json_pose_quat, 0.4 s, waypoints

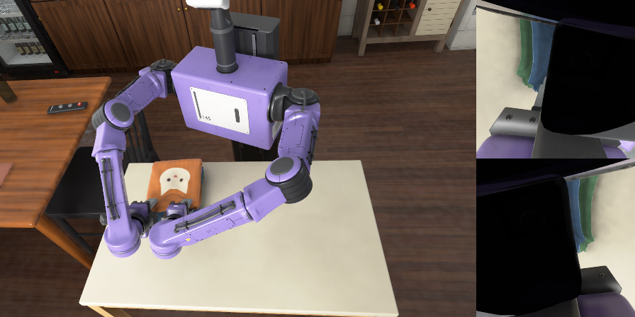R 449 -98 65, -75 -31 -59, 54 22 -81, 22. L 409 6 65, -75 -31 -59, -54 -22 81, 22. Base. Camera 776 441 894, -55 -34 -76, -43 90 -9
{"right": {"position": [0.449, -0.098, 0.065], "rotation": [0.254, -0.495, -0.740, 0.377], "gripper": 0.022}, "left": {"position": [0.409, 0.006, 0.065], "rotation": [0.378, 0.739, -0.497, -0.253], "gripper": 0.022}, "base": [0.000, 0.000, 0.000]}

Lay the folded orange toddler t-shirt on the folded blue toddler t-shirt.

{"right": {"position": [0.453, -0.097, 0.065]}, "left": {"position": [0.412, 0.008, 0.065]}, "base": [-0.001, 0.000, 0.000]}
